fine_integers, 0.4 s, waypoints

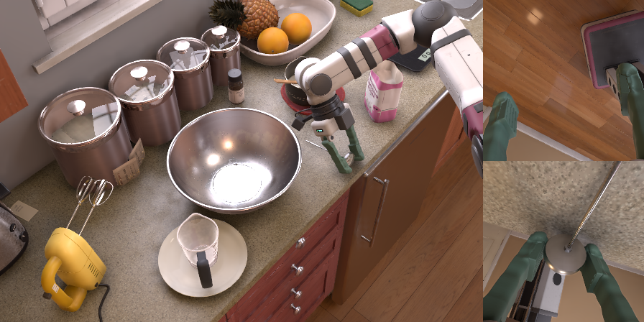R 231 -436 23, -31 48 -82, -78 -62 -7, 34. L 271 287 144, 0 0 -100, 0 -100 0, 100. Camera 546 265 923, -7 -64 -76, -98 18 -6
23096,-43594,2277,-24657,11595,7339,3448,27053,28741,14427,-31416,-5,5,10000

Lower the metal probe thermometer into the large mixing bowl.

23147,-43698,2528,-24656,11601,7321,2474,27055,28744,14426,-31416,-4,2,10000
